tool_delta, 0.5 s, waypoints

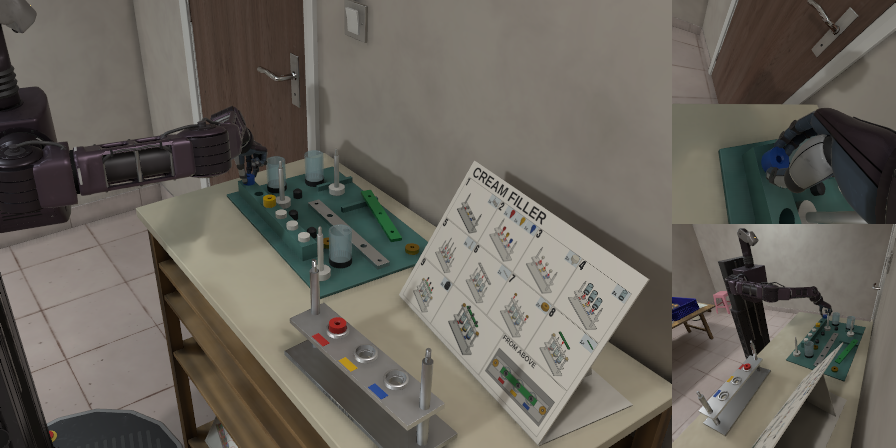R -218 797 1535, 0 100 0, 33 0 94, 22, tips 13 23 104, 20 58 106, 5 57 105, -8 34 54, -18 33 49. Base. Camera 862, 0 52 85, 100 1 0

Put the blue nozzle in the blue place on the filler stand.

R493494412500500502486t501509497i499494499m500493498r500500497l500500497 B500500500
